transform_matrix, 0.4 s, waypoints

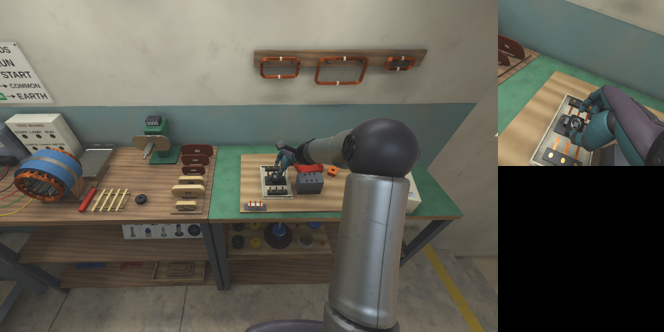R 674 80 99, -3 37 -93, 100 7 0, 23, tips 15 20 124, 15 74 125, 6 44 74, -10 40 66, -21 39 59. Camera 25 158 730, 72 4 -69, 6 -100 0
matrix: -0.066 0.997 -0.027 0.674 0.926 0.072 0.370 0.080 0.371 -0.001 -0.929 0.099; gripper: 0.023; thumb: 0.015 0.020 0.124; index: 0.015 0.074 0.125; middle: 0.006 0.044 0.074; ring: -0.010 0.040 0.066; little: -0.021 0.039 0.059

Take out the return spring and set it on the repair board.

matrix: -0.066 0.997 -0.028 0.682 0.924 0.071 0.377 0.080 0.378 -0.001 -0.926 0.064; ring: -0.010 0.040 0.065
